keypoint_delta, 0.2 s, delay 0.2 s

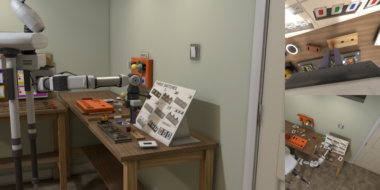R -46 422 1617, -1 100 0, 39 0 -92, 12. Base. Camera 1348, 0 17 99, 100 -1 0

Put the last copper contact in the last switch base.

R504501499501501500501501500 B500500500
